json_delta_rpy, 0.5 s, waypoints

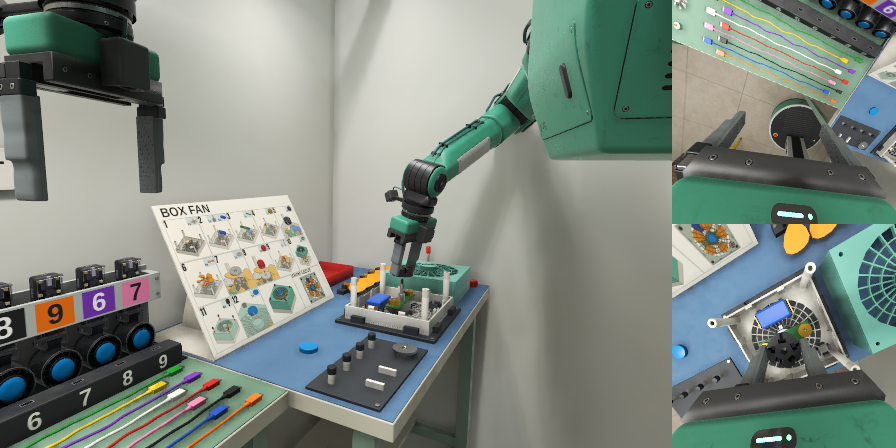R 350 -407 117, 20 -11 -97, -49 -87 0, 47. L 529 228 322, 0 0 -100, 0 -100 0, 110. Base. Camera 228 511 336, 29 -95 -13, -96 -30 1

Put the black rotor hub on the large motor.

{"right": {"position": {"x": 0.2, "y": -1.2, "z": -10.3}, "grip": 0.34}, "left": {"position": {"x": -0.1, "y": 0.0, "z": 0.0}, "rotation": {"roll": 0.0, "pitch": 0.1, "yaw": 0.0}}}
